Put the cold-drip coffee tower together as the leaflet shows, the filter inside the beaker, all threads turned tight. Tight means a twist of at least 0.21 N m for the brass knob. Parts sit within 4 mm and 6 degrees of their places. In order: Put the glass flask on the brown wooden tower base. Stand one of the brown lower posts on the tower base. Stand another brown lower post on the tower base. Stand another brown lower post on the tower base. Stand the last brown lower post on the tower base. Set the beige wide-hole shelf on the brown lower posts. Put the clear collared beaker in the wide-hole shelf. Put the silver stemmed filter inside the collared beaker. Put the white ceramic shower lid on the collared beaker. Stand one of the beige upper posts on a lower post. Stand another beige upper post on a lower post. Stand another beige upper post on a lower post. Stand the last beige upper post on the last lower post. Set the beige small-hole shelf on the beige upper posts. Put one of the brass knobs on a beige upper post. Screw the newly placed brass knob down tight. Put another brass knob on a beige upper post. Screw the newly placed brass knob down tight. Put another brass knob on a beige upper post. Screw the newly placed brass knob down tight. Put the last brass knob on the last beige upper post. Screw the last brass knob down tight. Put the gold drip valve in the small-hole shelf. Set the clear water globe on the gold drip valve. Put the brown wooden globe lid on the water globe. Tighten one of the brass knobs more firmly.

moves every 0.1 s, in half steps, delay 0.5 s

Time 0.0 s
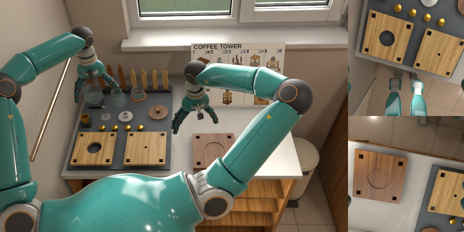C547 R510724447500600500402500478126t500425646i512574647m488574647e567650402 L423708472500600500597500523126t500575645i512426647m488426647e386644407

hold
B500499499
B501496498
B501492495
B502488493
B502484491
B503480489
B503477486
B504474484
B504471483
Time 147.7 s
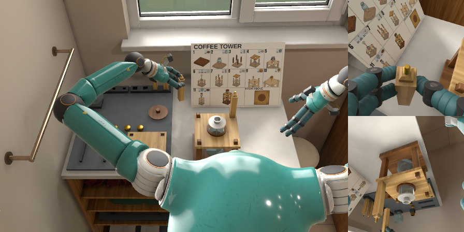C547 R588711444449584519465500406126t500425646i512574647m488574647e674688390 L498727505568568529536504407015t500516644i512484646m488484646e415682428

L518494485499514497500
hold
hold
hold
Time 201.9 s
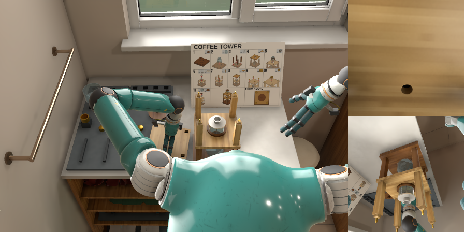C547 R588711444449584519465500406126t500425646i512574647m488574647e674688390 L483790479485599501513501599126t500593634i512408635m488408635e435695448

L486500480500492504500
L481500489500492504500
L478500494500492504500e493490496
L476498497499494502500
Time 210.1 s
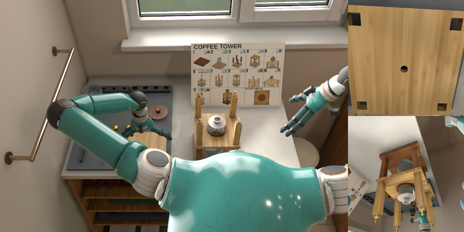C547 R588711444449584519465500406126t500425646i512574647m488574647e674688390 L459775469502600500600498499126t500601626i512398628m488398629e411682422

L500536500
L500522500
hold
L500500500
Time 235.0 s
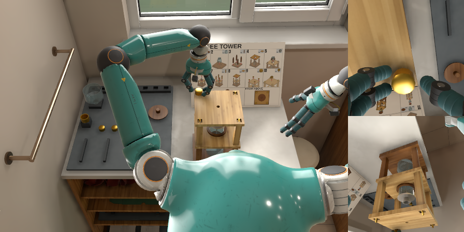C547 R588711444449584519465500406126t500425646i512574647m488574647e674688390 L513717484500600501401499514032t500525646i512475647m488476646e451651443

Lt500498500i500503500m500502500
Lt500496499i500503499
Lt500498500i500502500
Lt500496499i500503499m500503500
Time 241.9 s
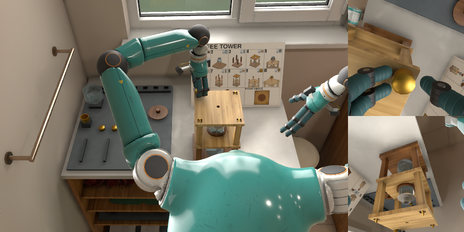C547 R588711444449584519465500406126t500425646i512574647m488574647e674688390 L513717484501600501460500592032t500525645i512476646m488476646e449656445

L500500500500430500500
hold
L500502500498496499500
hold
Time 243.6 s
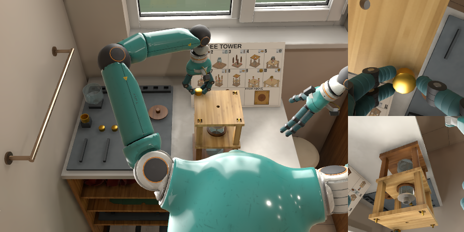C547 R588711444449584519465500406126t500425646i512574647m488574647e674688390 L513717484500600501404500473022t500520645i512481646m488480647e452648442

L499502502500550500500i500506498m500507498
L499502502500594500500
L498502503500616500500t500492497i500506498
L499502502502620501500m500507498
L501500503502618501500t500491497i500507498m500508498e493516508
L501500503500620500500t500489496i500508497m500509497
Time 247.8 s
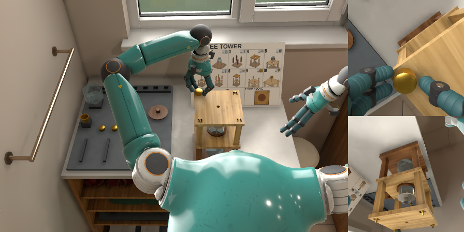C547 R588711444449584519465500406126t500425646i512574647m488574647e674688390 L514717484499600499583500444030t500524645i512477646m488476646e449668450

L499500502500380500500
L497500501500380500500e499478490
L498500499500382500500
L498500499500380500500
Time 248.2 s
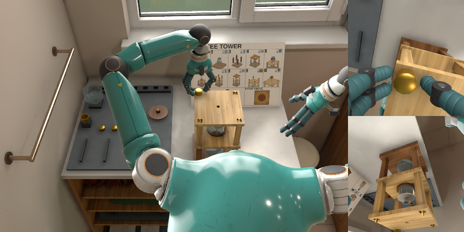C547 R588711444449584519465500406126t500425646i512574647m488574647e674688390 L514717484500600499595500530032t500525645i512476646m488476646e449664449

L498500499500380500500i500499500
L498500499500380500500
L498500496500380500500e507474488
L499498497500382500500
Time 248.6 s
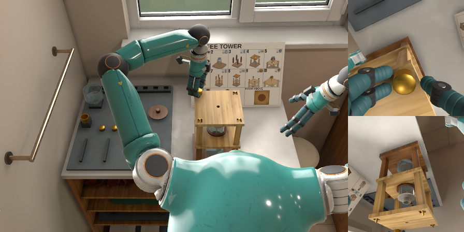C547 R588711444449584519465500406126t500425646i512574647m488574647e674688390 L513718485501600500536500593032t500526645i512476646m488476646e449660447

L501498498500382500500
L501504498498380499500
L501500498500380500500
L499500497500388500500
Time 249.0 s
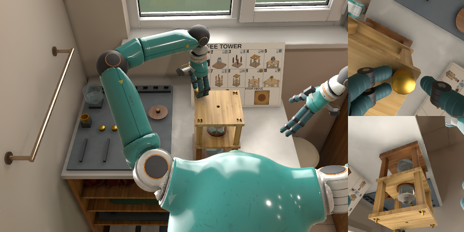C547 R588711444449584519465500406126t500425646i512574647m488574647e674688390 L513718484501600501449500586033t500526645i512476646m488476646e449657445

L499500497500430500500
L500500500
L501500503500496500500
hold
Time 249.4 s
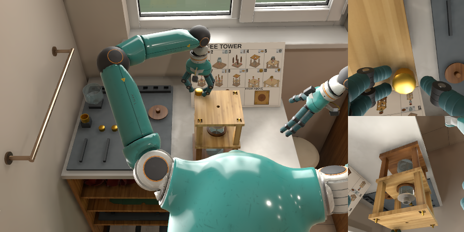C547 R588711444449584519465500406126t500425646i512574647m488574647e674688390 L513718484500600501401500514033t500526645i512475646m488476646e451652443

L500500500
Lt500497500i500503500m500503500
Lt500498500i500501500m500502500
L503498499i500502500m500503500
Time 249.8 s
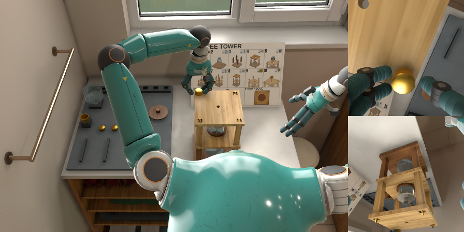C547 R588711444449584519465500406126t500425646i512574647m488574647e674688390 L513717484499600501404500472033t500526645i512475646m488476646e452649442

Lt500496500i500504500m500505500
hold
Lm500505500
Lt500496501i500504501m500505500
Lt500501501m500499500
Li500504500
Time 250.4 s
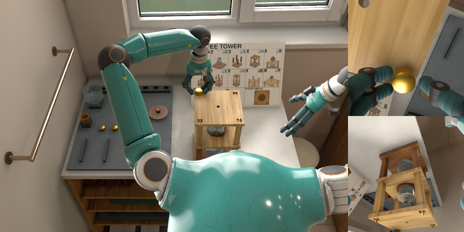C547 R588711444449584519465500406126t500425646i512574647m488574647e674688390 L513717484499600501404500472029t500524645i512477646m488478646e452649442

Li500502500m500499500
Lt500492498i500503499m500506499
Lt500488496i500506497m500509497
L497500501500508500500t500492497i500505498m500506498
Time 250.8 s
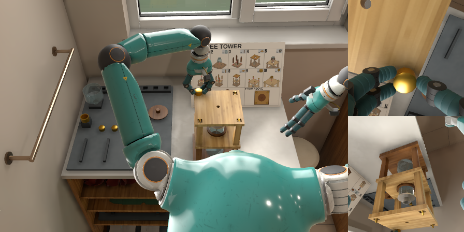C547 R588711444449584519465500406126t500425646i512574647m488574647e674688390 L514717484499600501404500472022t500520646i512481647m488481647e452649442

L499502502500546500500t500492497i500506498m500507498e496506502
L499502502500588500500t500491497m500508498
L499502502500608500500i500507498
L499502502500610500500t500490496m500509497
L499500502500610500500t500489496i500508497m500510497e493516508
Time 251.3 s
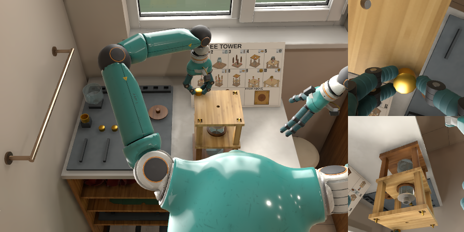C547 R588711444449584519465500406126t500425646i512574647m488574647e674688390 L514717484499600501404500472020t500519646i512483647m488482647e452649442

L499500502500612500500t500487495i500509497m500511496
L501500503500612500500
L501500503500612500500
L502500501502612501500e499516506
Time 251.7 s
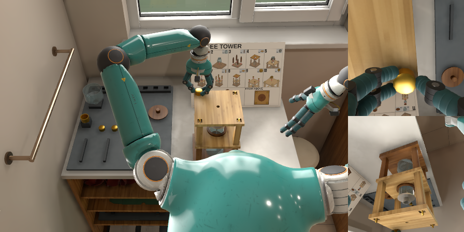C547 R588711444449584519465500406126t500425646i512574647m488574647e674688390 L513717484500600501404500526019t500519645i512484646m488482647e451652443

L502500501502610501500
L503500499500612500500
L502502501500612500500
L502500501500610500500e499512506
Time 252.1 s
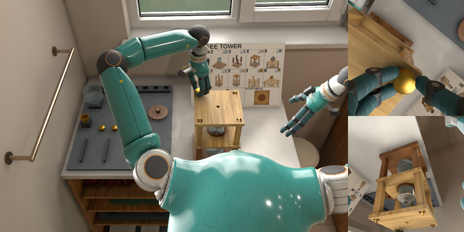C547 R588711444449584519465500406126t500425646i512574647m488574647e674688390 L513718484501600500454500589019t500519645i512484646m488482647e449656445

L502500501500610500500
L503500499500612500500
L501500498500612500500
L501500498500610500500
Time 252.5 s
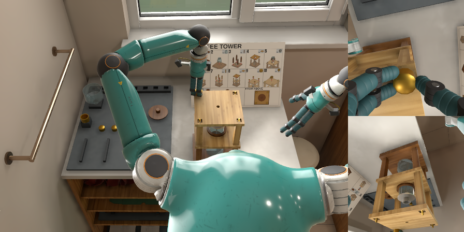C547 R588711444449584519465500406126t500425646i512574647m488574647e674688390 L514718484501600500536500593018t500519645i512484646m488482647e449660447

L501500498501610498500e500510504
L501500498500612500500
L499500497500610500500
L499500497500612500500
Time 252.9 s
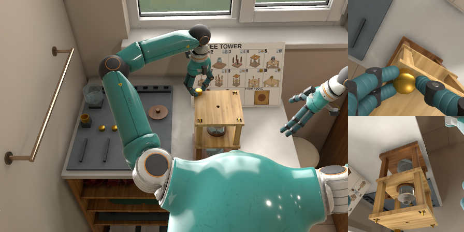C547 R588711444449584519465500406126t500425646i512574647m488574647e674688390 L514718484500600499593500536018t500519645i512484646m488482647e449664449

L498500499500612500500e499510502
L498502499500612500500
L498500499500612500500
L498502499500612500500
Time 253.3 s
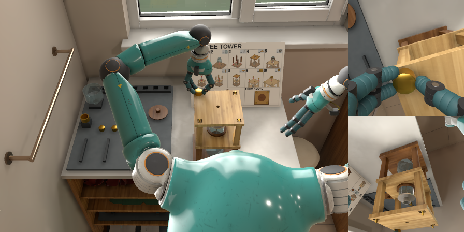C547 R588711444449584519465500406126t500425646i512574647m488574647e674688390 L514718484500600499590500456018t500519645i512484646m488482646e449667450

L498500499500612500500
L498500499500612500500e499508502
L497502501500604500500t500491497i500507498m500509497
L499500502500564500500t500497499i500502499m500503499
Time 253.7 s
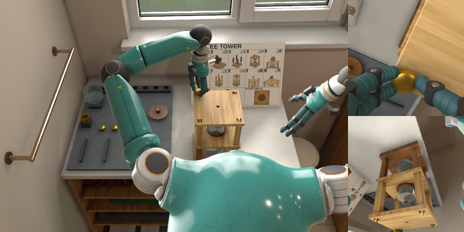C547 R588711444449584519465500406126t500425646i512574647m488574647e674688390 L514718484499600500527500404018t500519645i512484646m488482646e449670451

L500500500500524500500t500501500i500499500m500499500
Lt500502500i500498500m500498500
Lt500503500i500497500m500497500
Lt500504500i500496500m500496500
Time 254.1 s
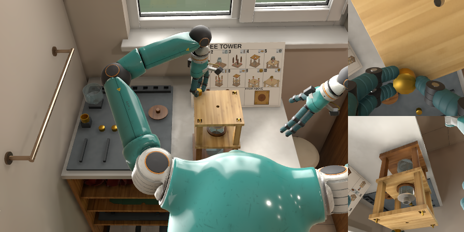C547 R588711444449584519465500406126t500425646i512574647m488574647e674688390 L514718484499600500447500415018t500519645i512484646m488482646e448673452

Lt500504500i500493500m500495500
hold
Li500497500m500498500
hold
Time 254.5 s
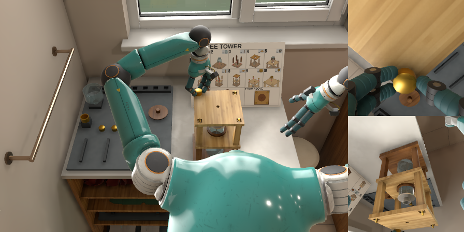C547 R588711444449584519465500406126t500425646i512574647m488574647e674688390 L514718484499600501425500434023t500521646i512482646m488480647e448674452

L500500500500492500500
L500500500500450500500
L503500499500406500500
L503500499500384500500
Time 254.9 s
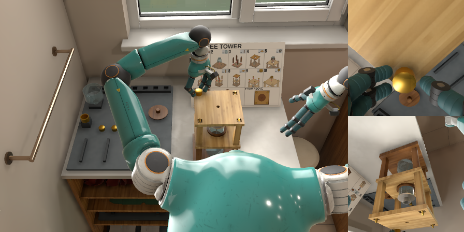C547 R588711444449584519465500406126t500425646i512574647m488574647e674688390 L513718484499600501425500434032t500525646i512476646m488476647e448674452

L503498499500380500500e502480497
L502498501500382500500
L502500501500382500500
L501498503500380500500
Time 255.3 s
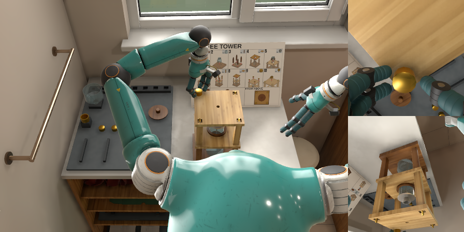C547 R588711444449584519465500406126t500425646i512574647m488574647e674688390 L513718484499600500444500417033t500525646i512476646m488476647e448673452

L501500503500380500500e500482493
L501500503500382500500
L501500503500380500500
L499500502500380500500
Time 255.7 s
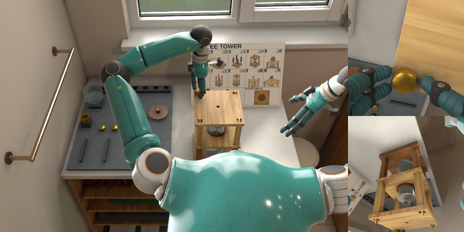C547 R588711444449584519465500406126t500425646i512574647m488574647e674688391 L514718484499600499529500404033t500525646i512476646m488476647e449670451

L499500502500380500500
L499500502500380500500e497480489
L497500501500380500500
L497498501500382500500
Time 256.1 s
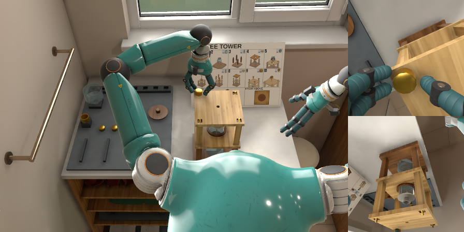C547 R588711444449584519465500406126t500425646i512574647m488574647e674688390 L514718484499600499593500463033t500525646i512476646m488476647e449667450

L497502501500382500500
L497500501500382500500e501478491
L498500499500380500500
L499500497500380500500
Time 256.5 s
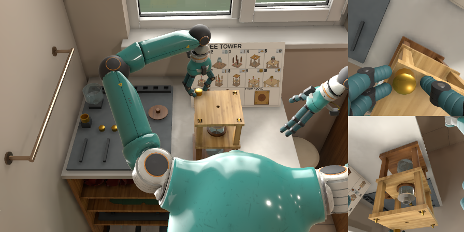C547 R588711444449584519465500406126t500425646i512574647m488574647e674688390 L514718485501600499587500550033t500525646i512476646m488476647e449664449

L499498497500380500500
L498500499500382500500
L498500499500382500500e509476489
L499500497500380500500
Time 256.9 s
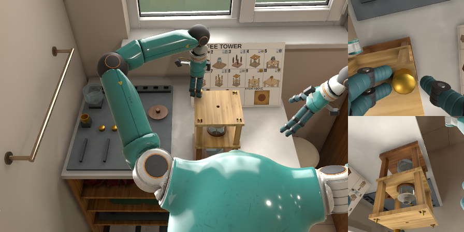C547 R588711444449584519465500406126t500425646i512574647m488574647e674688390 L513718485501600500515500599033t500525646i512476646m488476647e449660447

L502498497500380500500
L501504498498380499500
L500500500500388500500
L500498500500430500500
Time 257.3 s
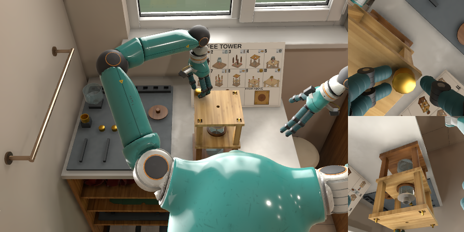C547 R588711444449584519465500406126t500425646i512574647m488574647e674688390 L513718484500600501432499574033t500525646i512476646m488476647e449656445

hold
hold
L500500500500500500500
hold
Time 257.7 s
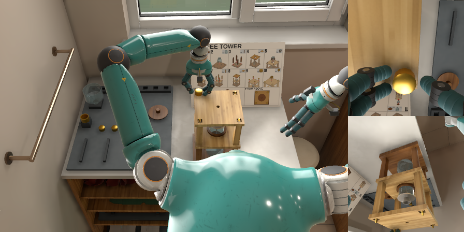C547 R588711444449584519465500406126t500425646i512574647m488574647e674688390 L513718484500600501400500494033t500525646i512476646m488476647e451651443

Lt500497500i500503500m500503500
Lt500496499i500502500m500503499
L501500498t500497500i500502500m500503500
Lt500495500i500504500m500505500
Li500504500
Lt500495500i500504500m500505500
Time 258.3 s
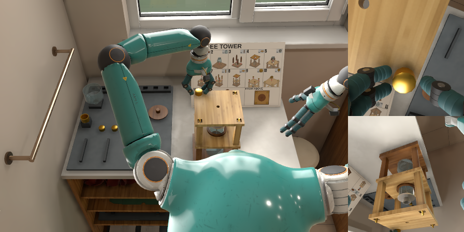C547 R588711444449584519465500406126t500425646i512574647m488574647e674688390 L513718484499600501404500473033t500525646i512476646m488476647e452650442

Lt500501500i500504500m500500499
Lt500501500i500504501
Li500504500m500500499
Lt500496499i500501500m500503500
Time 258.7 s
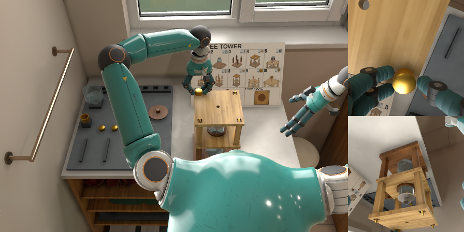C547 R588711444449584519465500406126t500425646i512574647m488574647e674688390 L513718483499600501404500473024t500521645i512479646m488480647e452650442

L498500499t500490497i500504498m500506499
Lt500491497
L500500500500508500500t500491497i500506497m500507498
L499500502500546500500i500507497m500508497
L499500502500588500500t500490496m500509497e492512505
L499500502500608500500
L498500503500612500500i500507497
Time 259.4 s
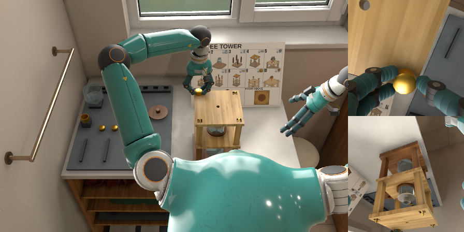C547 R588711444449584519465500406126t500425646i512574647m488574647e674688390 L513718483499600501404500473020t500519645i512483647m488481646e452649442

L498500503500612500500t500488496i500508497m500510497
L499500502500614500500t500487495i500510497m500511497
L501500503500612500500t500486494m500512496e496514507
L501500503500612500500
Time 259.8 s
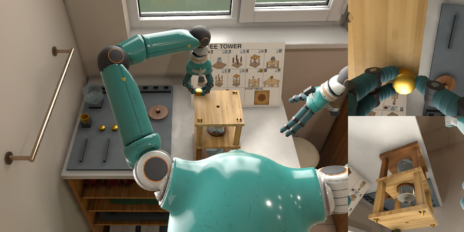C547 R588711444449584519465500406126t500425646i512574647m488574647e674688390 L513718484500600501400500507019t500518645i512483646m488481646e451651443

L501500503502612501500i500510496
L501498503502614501500
L502500501500612500500
L503500502500612500500e500514507
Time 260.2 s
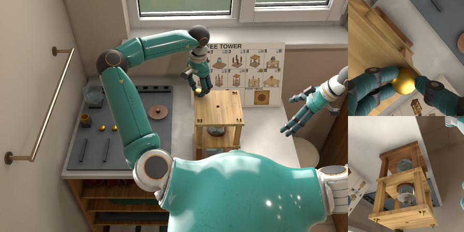C547 R588711444449584519465500406126t500425646i512574647m488574647e674688390 L513718484501600501439500580019t500518645i512483646m488481646e449656445

L504500500500612500500
L503500499500614500500
L503498499500612500500
L503500499500612500500e501512505
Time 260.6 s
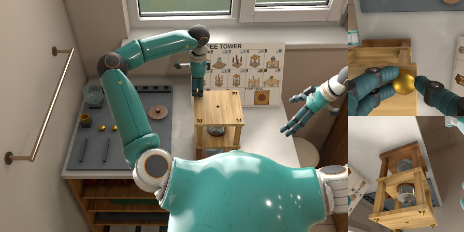C547 R588711444449584519465500406126t500425646i512574647m488574647e674688390 L513718485501600500519500598018t500518645i512484646m488481646e449660447

L503500499500614500500
L501500498501606498500
L500500500500564500500
L500500500500524500500
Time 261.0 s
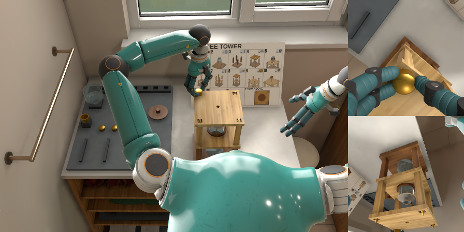C547 R588711444449584519465500406126t500425646i512574647m488574647e674688390 L514718485500600499586500551018t500518645i512484646m488481646e449664449

hold
hold
Lt500483493i500512495m500515494
L500498500500502500500t500474487i500520492m500523491
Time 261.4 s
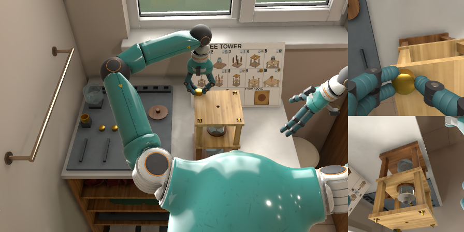C547 R588711444449584519465500406126t500425646i512574647m488574647e674688390 L514718484500600499596500472018t500518645i512484646m488481646e449667450

L500500500500512500500t500470484i500523490m500525489
L500500500500528500500m500526488
L499500497500560500500t500469483
L499500497500586500500i500522490e500506500
L499498497500582500500
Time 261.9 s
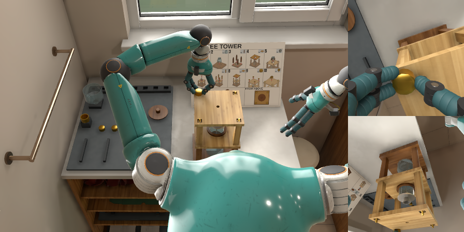C547 R588711444449584519465500406126t500425646i512574647m488574647e674688390 L514718484500600499592500462018t500518645i512484646m488481646e449667450

L498498499500566500500
L500500500500552500500
L501500498500544500500
L499500497500538500500
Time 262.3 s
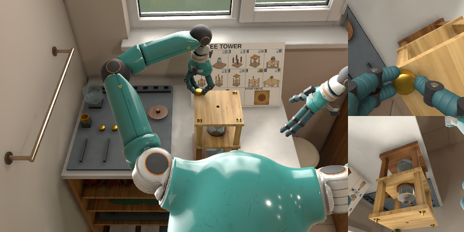C547 R588711444449584519465500406126t500425646i512574647m488574647e674688390 L514718484500600499581500441017t500517645i512485646m488482646e449668451

L498500499500534500500
L498500499500530500500
L501500498500526500500
L501500498500524500500
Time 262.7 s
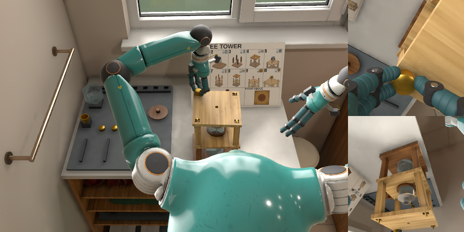C547 R588711444449584519465500406126t500425646i512574647m488574647e674688390 L514718484499600500541500409016t500517645i512486645m488482646e449670451

L500500500500520500500
L498500499500512500500t500470484i500519491m500528487
hold
Li500512494m500530486
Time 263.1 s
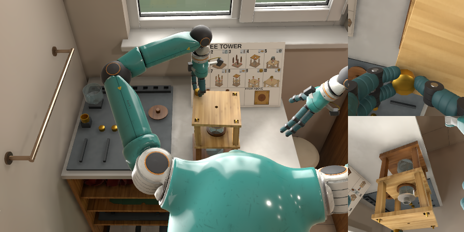C547 R588711444449584519465500406126t500425646i512574647m488574647e674688390 L514718484499600500517500401016t500517645i512486645m488482646e449671451

hold
Lt500478489i500509496m500524490
Lt500492497i500503499m500508498
L500498500t500501500i500499500m500499500
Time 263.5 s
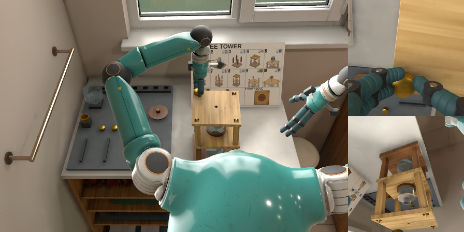C547 R589711444449584519465500406126t500425646i512574647m488574647e674688390 L514718484499600500503500400013t500516644i512491644m488480646e449671451

Lt500502500i500498500m500498500
Lt500503500i500497500m500497500
Lt500503500i500496500m500497500
Lt500507500i500488501m500495500
Lt500507500i500485502m500497500
Li500485502m500499500
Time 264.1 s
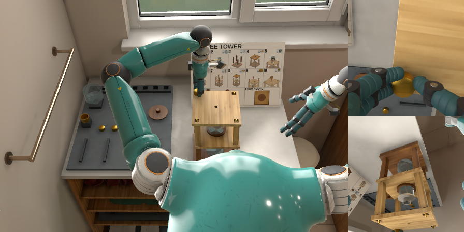C547 R588711444449584519465500406126t500425646i512574647m488574647e674688390 L514718484499600500503500400016t500517645i512490644m488479647e449671451

Li500493502m500501500
Lt500500501i500499501
Li500502500
hold
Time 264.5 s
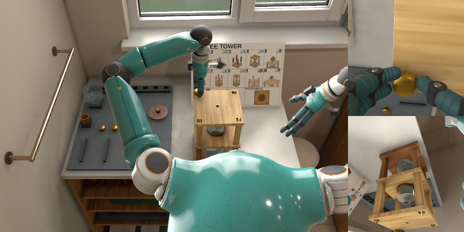C547 R588711444449584519465500406126t500425646i512574647m488574647e674688390 L514718484499600500503500400025t500522645i512484644m488475647e449671451

Li500502500
Li500501500
L500496500
L500480500
L498462499500498500500
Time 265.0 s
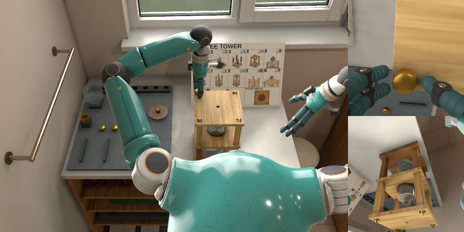C547 R588711444449584519465500406126t500425646i512574647m488574647e674688390 L514718484499600500503500400036t500527646i512473647m488474647e449671451

L490466501498484499500
L479482504498470499500t500504500i500497500m500497500
L461498507499462502500e473490487
L446510510499456502500m500497500e461492479
L427526513498450499500e447508476
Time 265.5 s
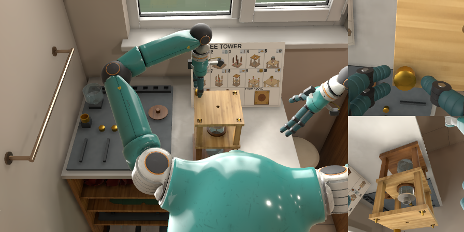C547 R588711444449584519465500406126t500425646i512574647m488574647e674688390 L514715484499600500503500400035t500526646i512474647m488474647e449671451

L414538517498444499500
L406554521497440501500
L411558524499438502500
L418564526499438502500
